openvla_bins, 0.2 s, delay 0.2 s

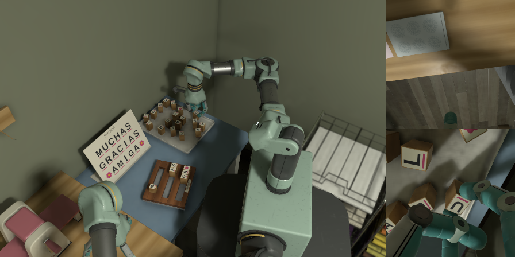R 7 -67 1578, 0 68 73, 75 -49 45, 28, tips 0 27 106, 18 9 147, -17 9 146. L -201 321 949, 0 68 73, 23 -71 66, 142, tips 0 82 147, 71 -41 147, -71 -41 147. Base. Camera 1161, 0 -68 -73

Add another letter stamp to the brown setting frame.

123 124 110 128 140 142 25 128 128 128 128 128 128 128 128 128 128 128 128 128 128 128 255 128 128 128 128 128 128 128 128 128 128 128 128
